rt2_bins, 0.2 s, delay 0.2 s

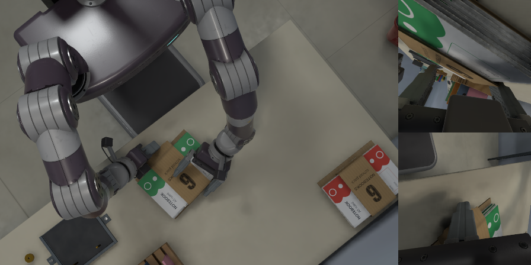R 294 -142 20, -5 70 -71, -3 71 70, 0. L 444 -122 44, 7 -80 -60, 93 27 -25, 94. Base. Camera 458 -114 1362, -8 7 -99, 66 75 0

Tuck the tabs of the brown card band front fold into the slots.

0 132 128 129 128 128 128 254 129 127 129 127 133 132 0 128 128 128
